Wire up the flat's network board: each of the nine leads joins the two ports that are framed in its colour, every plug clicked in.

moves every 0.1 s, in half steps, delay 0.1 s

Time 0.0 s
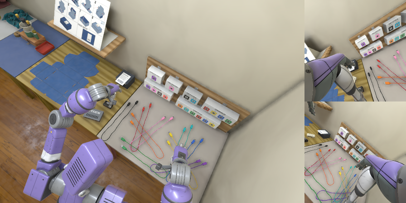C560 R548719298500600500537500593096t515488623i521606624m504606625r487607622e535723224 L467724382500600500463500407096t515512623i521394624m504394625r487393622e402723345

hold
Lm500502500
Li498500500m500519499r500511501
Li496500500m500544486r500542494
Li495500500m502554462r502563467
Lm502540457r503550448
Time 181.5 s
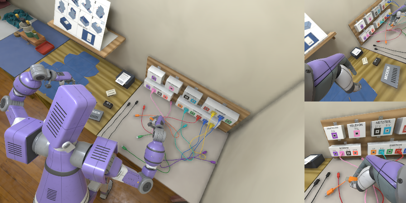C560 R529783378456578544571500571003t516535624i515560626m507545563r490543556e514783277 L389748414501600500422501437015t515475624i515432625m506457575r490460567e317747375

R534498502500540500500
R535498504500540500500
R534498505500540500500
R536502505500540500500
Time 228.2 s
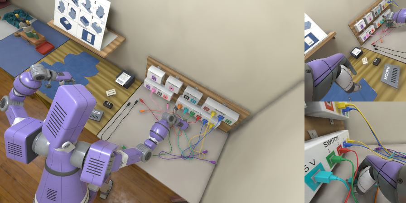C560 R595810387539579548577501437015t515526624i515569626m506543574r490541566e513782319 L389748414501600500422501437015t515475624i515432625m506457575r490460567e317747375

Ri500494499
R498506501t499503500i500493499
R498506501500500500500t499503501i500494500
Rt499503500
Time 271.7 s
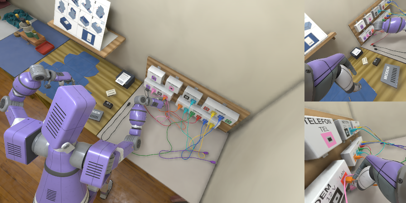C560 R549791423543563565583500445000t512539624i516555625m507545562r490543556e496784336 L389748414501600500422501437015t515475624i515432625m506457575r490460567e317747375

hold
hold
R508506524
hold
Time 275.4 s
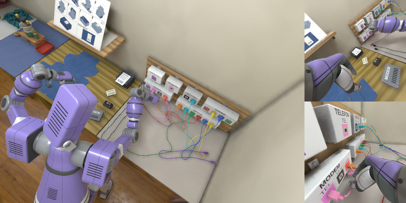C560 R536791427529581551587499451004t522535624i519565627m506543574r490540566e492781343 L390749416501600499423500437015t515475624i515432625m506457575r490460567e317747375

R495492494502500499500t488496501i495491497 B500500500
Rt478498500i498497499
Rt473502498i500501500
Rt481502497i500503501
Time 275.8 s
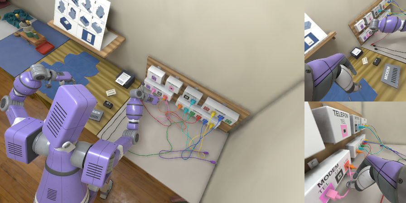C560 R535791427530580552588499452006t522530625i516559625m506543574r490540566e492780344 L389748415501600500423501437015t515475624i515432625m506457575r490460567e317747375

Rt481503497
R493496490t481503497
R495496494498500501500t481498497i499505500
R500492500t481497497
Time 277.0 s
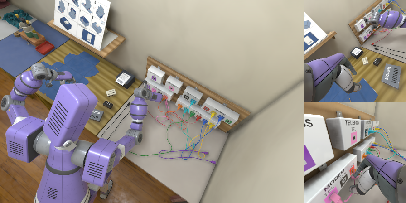C560 R539785428514584553597499475019t515521625i515565625m506543574r490540566e500779340 L390749416501600499423500437015t515475624i515432625m506457575r490460567e317747375

R543450438497468502500t486511496
R497492490502500499500i500502500 B500500500
Rt478520494
Rt479522493
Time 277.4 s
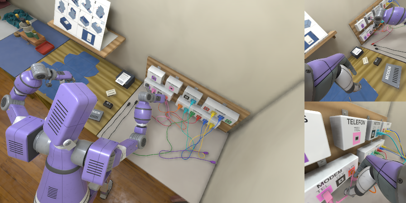C560 R539787429513585551598496482021t517520625i515569626m506543574r490540566e500779340 L389749416501600500423500437015t515475624i515432625m506457575r490460567e317746375

Rt483516494 L499498496
Rt483517494i500498500
Rt484518494
R508480481t484518493
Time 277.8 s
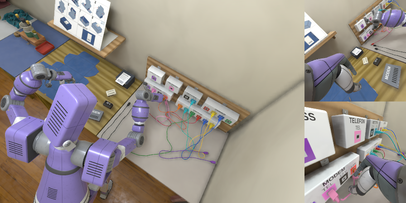C560 R539786428512585552598498482019t515522625i515569626m506543574r490540566e500779339 L389749416501600500423500437015t515475624i515432625m506457575r490460567e317747375

R508482484t484518493i500497499
R508482484t485518493i500496499
R506484485t486519493
Rt487519493i501496499
R508484487t488519493
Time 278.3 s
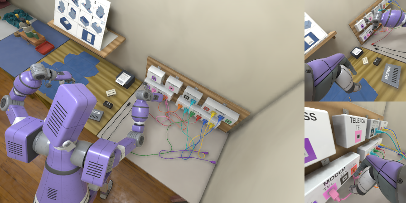C560 R539786429511585552598498482017t513524624i514569626m506543574r490540566e499779340 L389748415501600500423500437015t515475624i515432625m506457575r490460567e317747375

R508484487t489519493i501495499
R509486488
R509488488t490519493
R508486487t499513497i501493499
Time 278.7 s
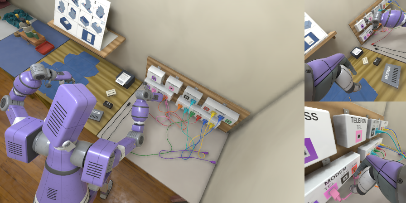C560 R539786429511585552598498482015t513525624i515568625m506543574r490540566e499779340 L389748415501600500423500437015t515475624i515432625m506457575r490460567e317747375

Rt503517496i502485496m500500497r500500497
R509486488500504503500t503525492i503477492
R508486494501518502500t501531489i504475490m500500497r500500497
R509486498500530500500i503484493m500500497r500500497
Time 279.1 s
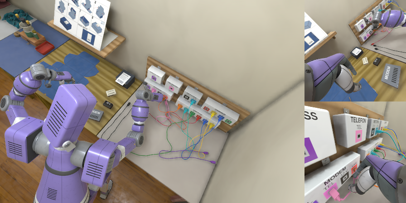C560 R539786429511585552598499482010t518525625i516557623m506543572r490540564e499779341 L389748415501600500423500437015t515475624i515432625m506457575r490460567e317747375

R507490502500534500500t497493502i497517506m500500502r500500503
R500500510498534501500m500500502
R498500511500530500500
Rt500495501m500500502
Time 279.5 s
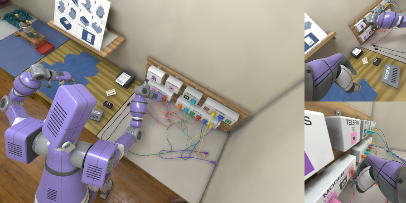C560 R540785430524585547590499457008t515531624i515563625m506543572r490540565e494773350 L389748415501600500423500437015t515475624i515432625m506457575r490460567e317747375

R500498500500506500500
hold
R500500500
hold
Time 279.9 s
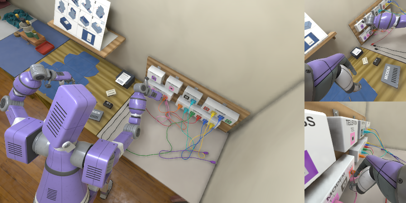C560 R540785430526585546588499452011t515528624i515565625m506543574r490540566e493772351 L389748415501600500423500437015t515475624i515432625m506457575r490460567e317747375

R498504504500504500500
R496506508500508500500
R496506511500508500500
R497506510499508498500
R496504505
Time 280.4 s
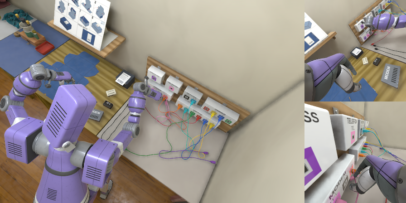C560 R540786432528585545586499448011t515528624i515565625m506543574r490540566e491770353 L389748415501600500423500437015t515475624i515432625m506457575r490460567e317747375

R497502502502502499500
hold
hold
hold
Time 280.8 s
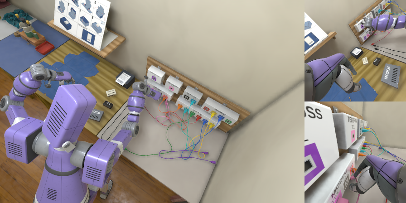C560 R539786432530584545585498447011t515528624i515565625m506543574r490540566e491770353 L389748415501600500423501437015t515475624i515432625m506457575r490460567e317747375

R501486494
R502474486498498501500
R510470477498486501500
R519474468498474501500
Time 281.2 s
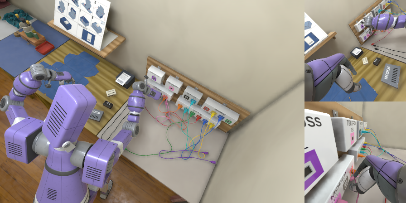C560 R540783430529585545585498448011t515528624i515565625m506543574r490540566e493771352 L389748415501600500423501437015t515475624i515432625m506457575r490460567e317747375

R530482463500466503500
R534488462500464503500
R538494461498462501500
R538498461498464501500
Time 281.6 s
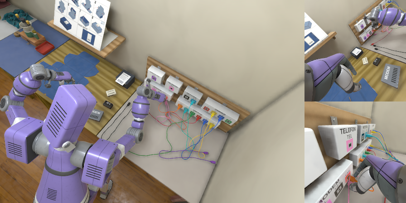C560 R545780423516585550595499470011t515528624i515566625m506543574r490540566e502777341 L389748415501600500423501437015t515475624i515432625m506457575r490460567e317747375

R541504462498464501500
R542508463498464501500e544508439
R537514470498468501500e540504443
R531516474498472501500e530502453
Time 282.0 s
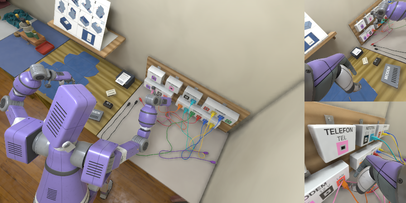C560 R553781415503586551600500496011t515528624i515566625m506543574r490540566e510779328 L389748415501600500423501437015t515475624i515432625m506457575r490460567e317747375

R524518482498480501500
R518516487500488500500
R510510493500494500500
R503504498
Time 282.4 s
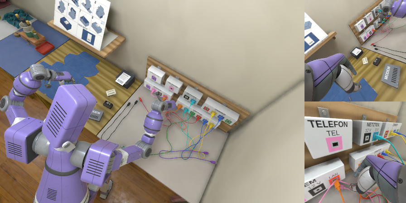C560 R557784412496587550600500508011t515528624i515566625m506543574r490540566e513780323 L389748415501600500423501437015t515475624i515432625m506457575r490460567e317746375

hold
hold
R500500500
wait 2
R501508504t500501500i500499500
R504518509
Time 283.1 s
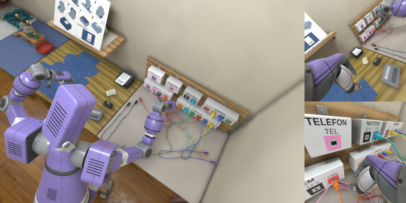C560 R558784412495587550600500509011t515528624i515566625m506543574r490540566e513780323 L389748415501600500423501437015t515475624i515432625m506457575r490460567e317746375

R508530517
R508538521
R507544522
R504544522
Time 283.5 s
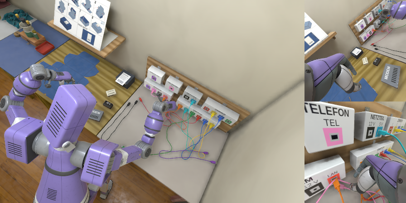C560 R559791415495587550600500509010t515529624i515565625m506543574r490540566e511780325 L389748415501600500423501437015t515475624i515432625m506457575r490460567e317746375

R504540519
R504534515
R501528512
R500520507
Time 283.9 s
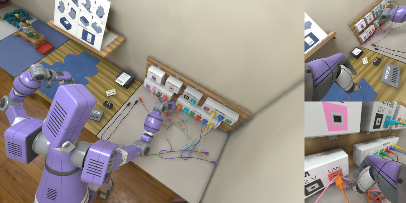C560 R560799419495587550600500509010t515529624i515565625m506543574r490540566e509781326 L389748415501600500423501437015t515475624i515432625m506457575r490460567e317746375

R501510504
hold
hold
hold
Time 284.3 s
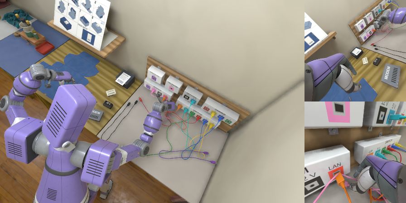C560 R560801420495587550600500509010t515529624i515565625m506543574r490540566e509781327 L389748415501600500423501437015t515475624i515432625m506457575r490460567e317746375

hold
Rt500505500i500496500
hold
Rt500505500i501495500
Rt500504500i501495500
Rt500504500i501495500
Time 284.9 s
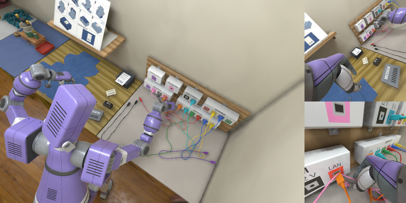C560 R560801420495587550600500509002t515535624i516559625m506543574r490540566e509781327 L389748415501600500423501437015t515475624i515432625m506457575r490460567e317746375

Rt500504500i500495500
Rt500504500i500495500
Rt500504500i501495500
Rt500505500i501495499
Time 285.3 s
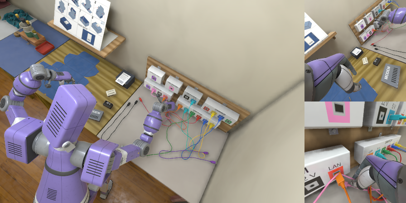C560 R560801420495587550600500509000t515539625i516555626m506543574r490540566e509781327 L389748415501600500423501437015t515475624i515432625m506457575r490460567e317746375

Rt500506500i501494499
Rt500507499i501494498
hold
Rt500505498
Rt500509497i501490497m500500498r500500498
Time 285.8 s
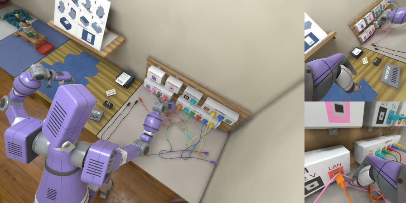C560 R560801420495587550600500509000t516541625i517554626m506543574r490540566e509781327 L389748415501600500423501437015t515475624i515432625m506457575r490460567e317746375

Rt501513495i502486495m500500497r500500497
Rt501514495i502486495m500500497r500500497
Rm500500497r500500497
Rm500500497r500500497
Rm500500497r500500497
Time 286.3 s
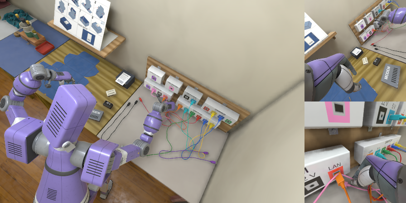C560 R560801420495587550600500509000t516542625i517552626m506543570r490540562e509781327 L389748415501600500423501437015t515475624i515432625m506457575r490460567e317746375

Rm500500497r500501497
Rm500500497r500501497
R499496498m500500497r500501497
R499486496m500500497r500501498
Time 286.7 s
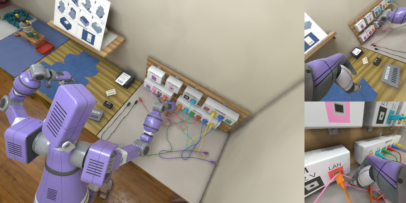C560 R560801420495587550600500509000t516542625i517552626m506543566r490541558e509781327 L389748415501600500423501437015t515475624i515432625m506457575r490460567e317746375

R498472491m500501498
R498458491r500501499
R496450491m500501499r500501499
R497448492
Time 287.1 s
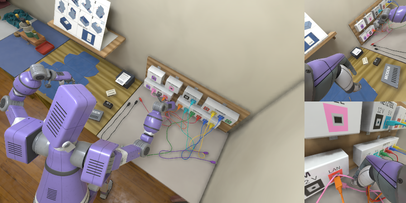C560 R560794418496587550600500509000t515541625i517552626m506544563r490543556e510780326 L389748415501600500423501437015t515475624i515432625m506457575r490460567e317746375

R498450494
R499456496
R499462498
R499472498
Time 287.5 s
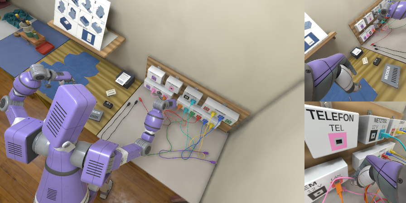C560 R559785417495587550600500509000t515541625i517552626m506545563r490543556e512778328 L389748415501600500423501437015t515475624i515432625m506457575r490460567e317746375

R499482498
R500492500e507494500
hold
hold
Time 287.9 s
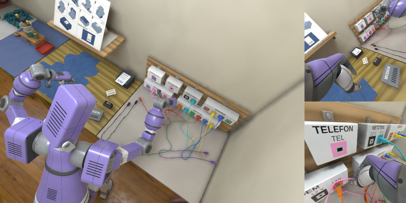C560 R559781417496587550600500509000t515541625i517552626m506545563r490543556e513776328 L389748415501600500423500437015t515475624i515432625m506457575r490460567e317747375

hold
hold
R493500490
R486500481
R479502468
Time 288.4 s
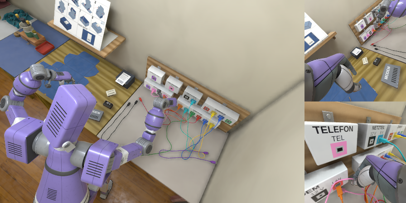C560 R558781416495587550600500509000t515541625i517552626m506545563r490543556e513778327 L389748415501600500423500437015t515475624i515432625m506457575r490460567e317747375

R472506459
R469512456
R470518457
R474522465
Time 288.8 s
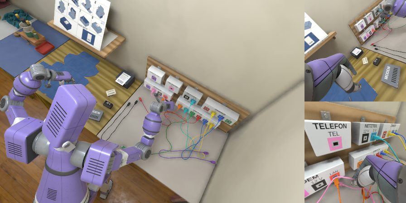C560 R552783408496586550600500509000t515541625i517552626m506545563r490543556e511783319 L389748415501600500423501437015t515475624i515432625m506457575r490460567e317747375

R478524474
R485524484t501507497i501494497m500500502r500499502
R490520490t501495499i500506500m500499507r500499505
R495512496t500487500i498514500m500499507r500498509
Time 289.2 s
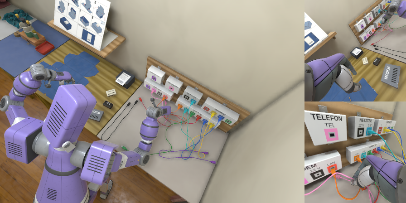C560 R548788403496587550600500509000t515541625i517552625m506545564r490542557e509787314 L389748415501600500423501437015t515475624i515432625m506457575r490460567e317747375

Rt500485500i498515500r500498508
Rm500500502r500499505
R500500500t500496500m500500502
Ri500501500m500500502
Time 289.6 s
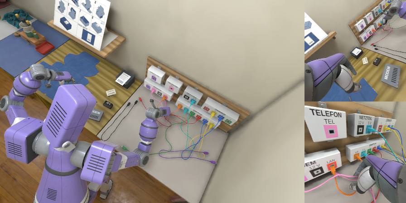C560 R548789402495587550600500509014t515527624i515567625m507544571r490540566e509787313 L389748415501600500423501437015t515475624i515432625m506457575r490460567e317747375

Rm500500502
Rm500500502
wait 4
R506500508t500495500i500505500
R511500514t500490500i500510500
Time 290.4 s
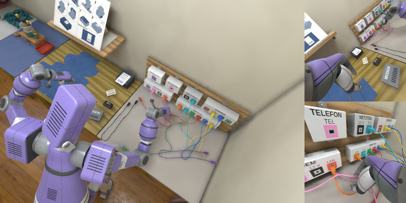C560 R548789403495587550600500509016t515525625i515568625m507544574r490540566e509787314 L389748415501600500423501437015t515475624i515432625m506457575r490460567e317747375

R514500519
R513500518
R510500510i500502500
Rm500500501
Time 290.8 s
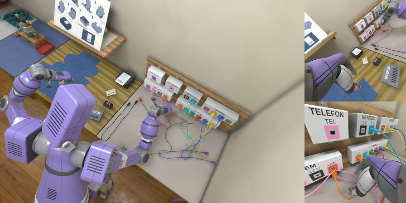C560 R551789406495587550600500509029t515517625i515577625m507544574r490540566e509786317 L389748415501600500423500437015t515475624i515432625m506457575r490460567e317747375

R501498502
hold
hold
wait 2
R497494502503506500500t500506500i500495500
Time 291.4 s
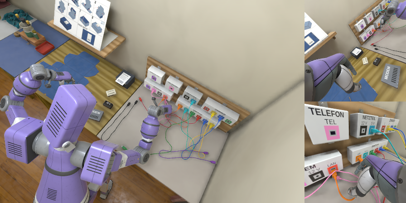C560 R551789406495587550600500509029t515516625i515578625m507544575r490540566e509786317 L389748415501600500423501437015t515475624i515432625m506457575r490460567e317747375

R494488505506514501500t500511500i500489500e497500510
R489484508510522500500t500504500i500497500m500500499
R488484511512528499500t501508499i501493499m500500498r500500498
R485486516514532499500t500503500i500496500m499500500r500500501
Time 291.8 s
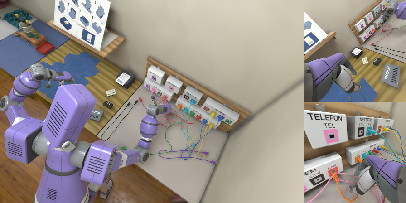C560 R550786408501584554600500498019t515524625i515571625m507544574r490540566e507786320 L389748415501600500423500437015t515475624i515432625m506457575r490460567e317747375

R486488518514534499500t500502500i500498500r500500501
R484494519513534498500t500506499i500495499m500500499r500500499
R484496519514534495500t500501500i499500500m500500501r500499500
R484502519514532495500t500504499i500496499m501500500r500500499
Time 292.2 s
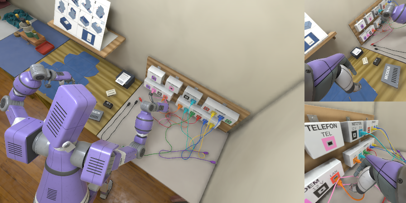C560 R547784411516578561597500474010t515530624i516565625m506543573r490540565e500788327 L389748415501600500423500437015t515475624i515432625m506457575r490460567e317747375

R487504520514532495500t500498501i500501501m500500501r500500501
R489504518512530493500t500502500i500499500
R492506516511526494500t500498501i500501501
R495508514509520496500t500498500
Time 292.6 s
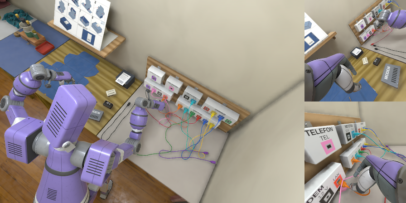C560 R545784415533571562589500454009t515530624i515566625m506543574r490540566e493788333 L389748415501600500423500437015t515475624i515432625m506457575r490460567e317747375

R499508508505514496500
R498506504502508499500
hold
hold
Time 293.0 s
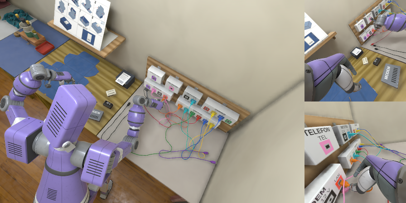C560 R545785417539568561584500446012t515528624i516566626m506543574r490540566e492787335 L389748415501600500423501437015t515475624i515432625m506457575r490460567e317747375

hold
hold
R503500500
R504500499
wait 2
